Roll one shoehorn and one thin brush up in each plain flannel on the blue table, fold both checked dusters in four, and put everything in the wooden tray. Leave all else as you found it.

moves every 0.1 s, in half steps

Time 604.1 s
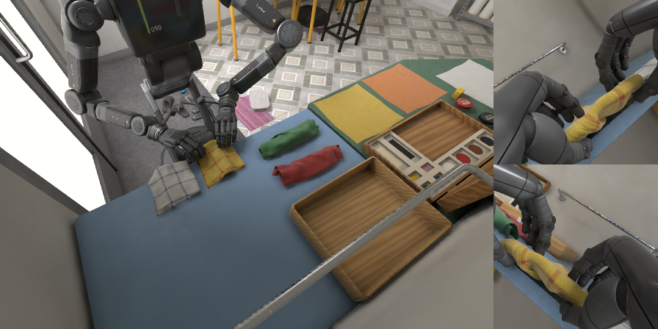C555 R456660375566565461556424468026t515527624i521567625m504569625r487566622l473568609e341647433 L475660386500564424501576564027t515474624i521434625m504431625r488434622l472431609e536612474

Rt501508498i500496499m500497500r500498500 L502498501t501493498i500505499m500503499r500503500l500504500
Rt500499500i500501500m500501500r500502500l500502500 Lt501488497i500508499m500503499
Rt500496501m500500501r500504500 Lt501490498
Ri500501501m500498500r500497500l500497500 Lt500496500i500503500r500502500l500502500
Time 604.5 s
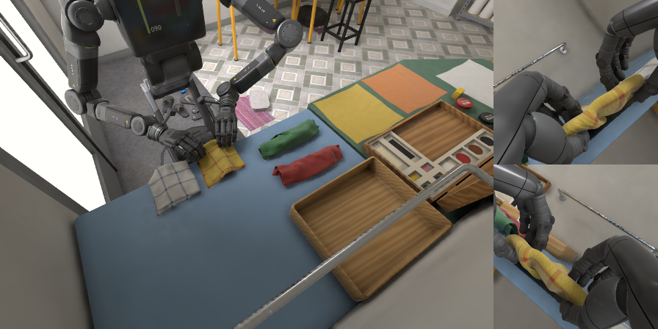C555 R456660375566565461556424467026t515527624i521567625m504569625r487567622l473569609e340647433 L475660386500565424501576565012t516464621i521441624m504434624r488437622l472436609e536612474

R500498500i500497501m500496501r500495500 Lm500502500r500503500l500502500
R497498501i500496500m500495500 L501498503t500500501i500501500m500502500r500503500l500503500
R495498502i500495500m500495500 L501498504t500498500i500502500m500503500r500503500
Rt500507499i500498499m500499499r500497500l500498500 L500500506t500497499i500503499m500503500r500503500l501503500
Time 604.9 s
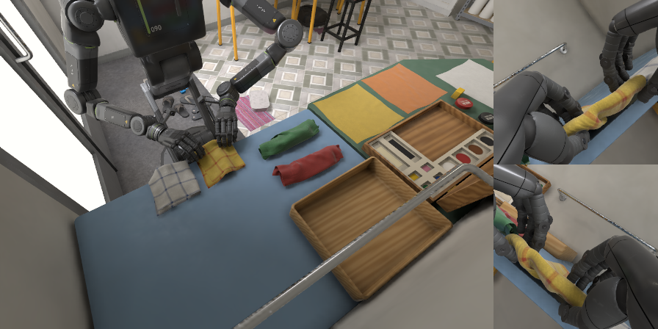C555 R456660375566565461556424467022t515526624i521563625m504563625r487562622l473564609e340647434 L475659386500564424501576564009t516464622i521442624m504437624r488441622l472439609e536612474

Rt500503500i500498500m500498500r500501500l499500500 Lt500496499i500503500
Rt500505500r500501500 Lm500502500r500502500l500502500
Rt500502500i500499500m500499500r500497500l500497500 Lt500497500i500502500
Rt500509498i500495499m500497499r500494500l500495500 Lt500497499i500503499m500502500r500502500l500502500
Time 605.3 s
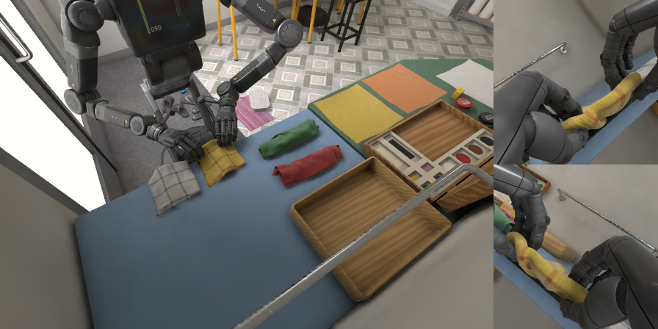C555 R456660375566565461556424467016t515531624i521561625m504562625r487560622l472562609e340647434 L475660387500564424501576564005t516461622i521444624m504439624r488443622l472441609e536612474

Rt501514496i500492498m500495498r500494500l500494500 Lm500502500r500502500l500502500
Lt500496499i500504499m500502500r500502500
R499500502i500495498m500496499r500498500 Lm500502500l500501500
R497500501t500506498i500495498r500498500l500498500 L502498501t500495499i499504499l500501500
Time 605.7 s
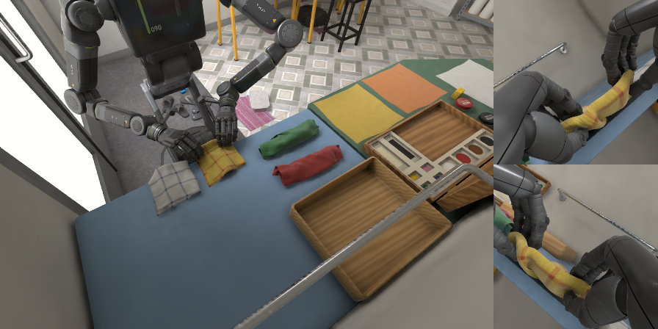C555 R456660375566565461556424467003t516539622i521557624m504558624r487555622l472557609e340647434 L475660387500564424501576564003t516460622i521444624m504441624r488445622l472443609e536612474

L501498503t500494499i499505499m500502500r500502500l500502500
Lt500494498i499506498
Ri499494499m500497499r500499500 L501500503t500493498i500507498m500502499
Rt500507498 Lt500492497m500503499r500502500l500502500
Rr500499500l500499500 Li500507498
Ri500493498r500499500
Rt501508497m500496499r500498500l500498500 Li499508497
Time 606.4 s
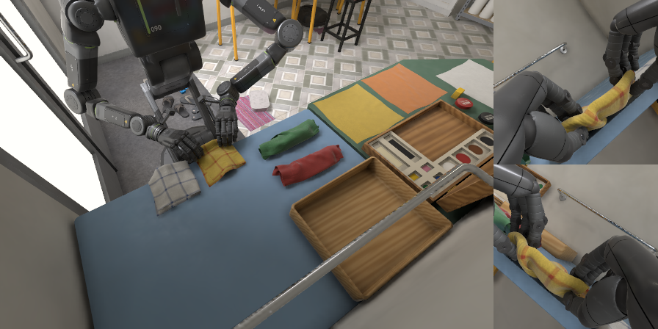C555 R455660375566565461556424467003t516539623i521556625m504557625r487553622l472554609e340647434 L475660387500564424501576564002t516460622i521445625m504443624r488447622l472446609e537612475

Lr500501499
hold
Rt500509497
R499494497 L503494499r500501500
R500482494 L506482496
R504468489i499493497 L510468491e512476496
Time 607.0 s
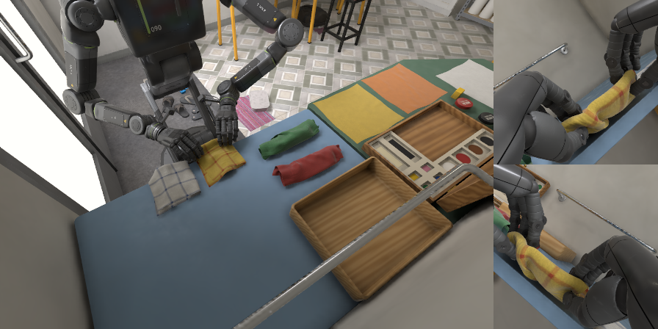C555 R456657374566565461556424468003t516539623i521557625m504556625r487552622l472554609e339646433 L475658386500565424501576565001t516460622i521444625m504443624r487448622l472446609e537612475

R508458484 L513458486e515468494
R510454478 L517452481e516466497
R512452470 L521450476e516464497
R514454467e502480437 L524454472e514464496
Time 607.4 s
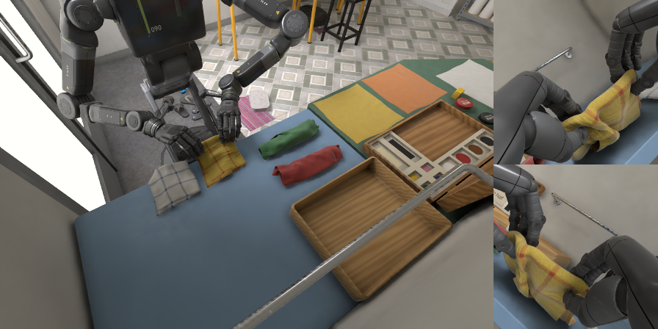C555 R458648370566565462556424467002t516540622i521557625m504556625r487552622l472554609e340644424 L479648382500565424501576565001t516460622i521444625m504443624r487448622l472446609e540605474

R514456465 L527456471502500501500e514464496
R515456463501502503500 L527456471e514462496
R517456463 L527456471502500501500
R517454463501500503500 L527454469i500509497
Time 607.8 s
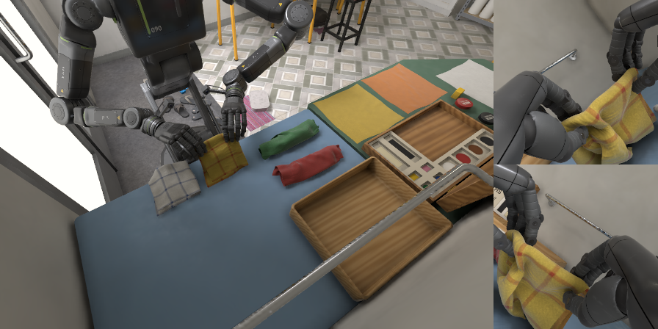C555 R462640363565565462556424467002t516540622i521558625m504556625r487552622l472554609e342640411 L483640376499566424500576566001t517459622i521444625m504443624r487448622l472446609e542598472

R519456464501500503500 L528454467503500499500
R519456464501500504500 L528454467504498499500
R521456465 L529456470504498499500e506458494
R520454467501500503500 L529456472e506456496
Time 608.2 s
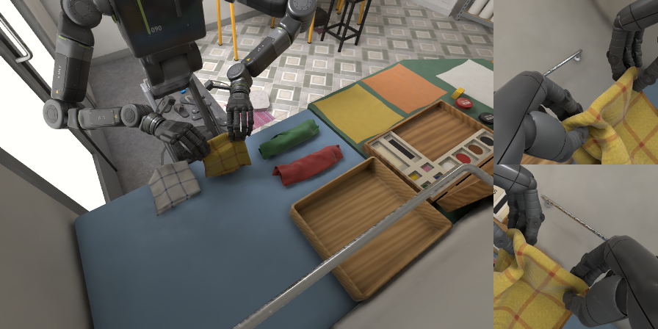C555 R467631356564567463558426466002t516540622i521558625m504556625r487552622l472554609e346634399 L488631369499567426500574567001t517459622i522443626m504443624r487448622l472446609e543590471

R519454470501502503500 L527454476503500499500
R519454477501502504500 L525452481
R522450484 L532448488503500499500
R527444490501500503500 L536446493
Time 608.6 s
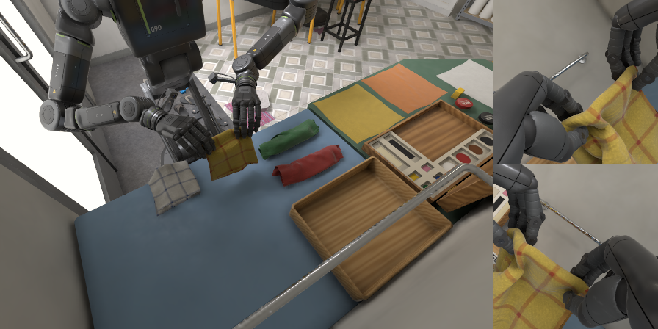C555 R472622352563569463559427465002t516540622i521558625m504556625r487552622l472554609e352628391 L494622365499569427501573569001t517459622i522443626m504443624r487448622l472446609e545583471

R531446496 L540446501502498501500e514454522
R533454503 L542452508502498501500
R533466509 L542462512
R534474512 L543474517
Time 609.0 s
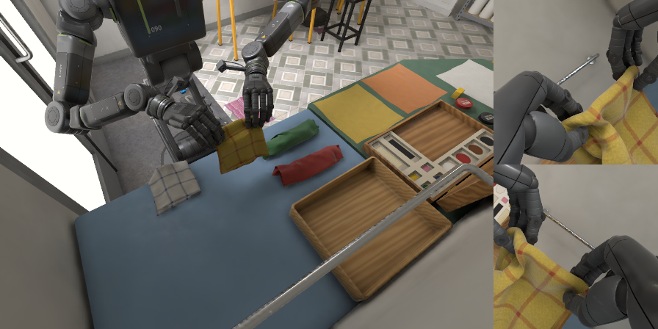C555 R480614353563569464560428465002t516540622i521558625m504556625r487552622l472554609e360626386 L501614366499569428500572569001t517459622i522443626m504443624r487448622l472446609e547575477

R537480515 L542482521
R538484519 L545484522
R541488522 L548486525e514488545
R545488524 L552488528
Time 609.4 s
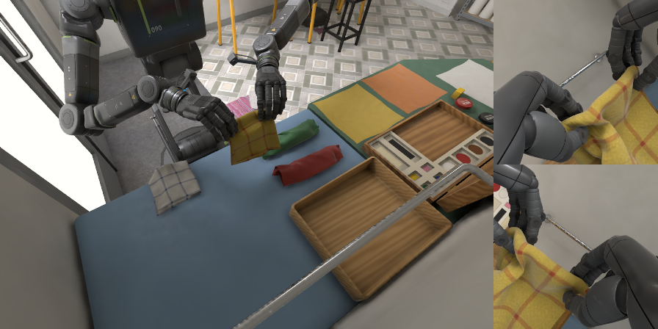C555 R489611357563569464560428465002t516540622i521558625m504556625r487552622l472554609e370627385 L510611370499569428500572569001t517459622i522443626m504443624r487448622l472446609e550573485

R548490527e555502500 L555490531
R547492529 L555490531
R545494528 L553494531
R540496524 L547496529
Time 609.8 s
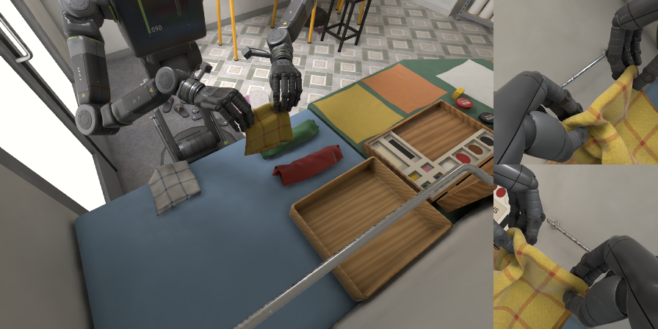C555 R499610363563569464560428465002t516540622i521558625m504556625r487552622l472554609e382628386 L520610376499569428500572569001t517459622i522443626m504443624r487448622l472446609e552573495

R531496519 L538496524
R521496513 L528496516
L514498509
L505498504
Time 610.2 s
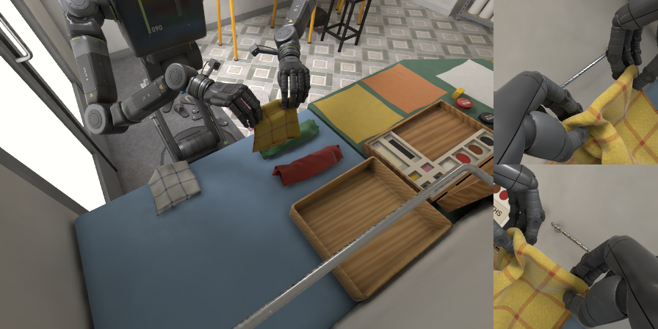C555 R503610366562569464560428465002t516540622i521558625m504556625r487552622l472554609e388629388 L525610379499569428500572569001t517459622i522443626m504443624r487448622l472446609e553574501

R494498498
hold
hold
hold
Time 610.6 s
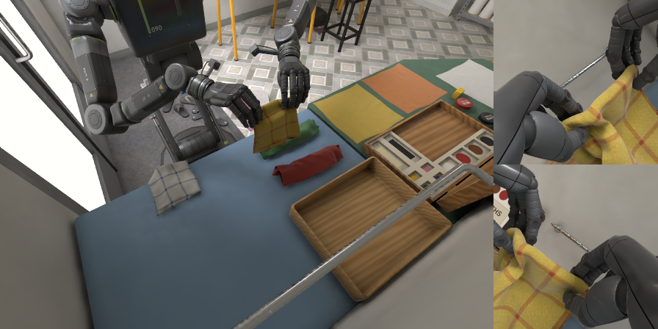C555 R503610366562569464560428465002t516540622i521558625m504556625r487552622l472554609e388629388 L525610379499569428500572569001t517459622i522443626m504443624r487448622l472446609e553575501

hold
hold
hold
hold
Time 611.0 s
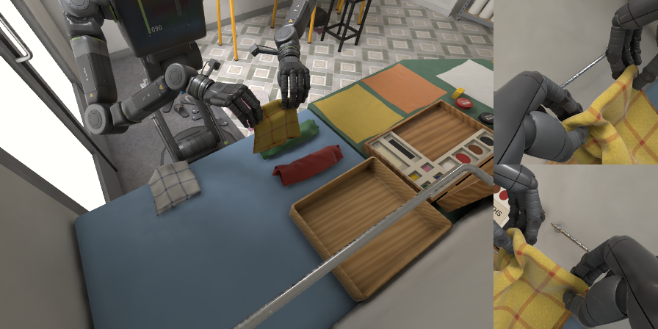C555 R503610366562569464560428465002t516540622i521558625m504556625r487552622l472554609e388629388 L525610379499569428500572569001t517459622i522443626m504443624r487448622l472446609e553575501

hold
hold
hold
hold
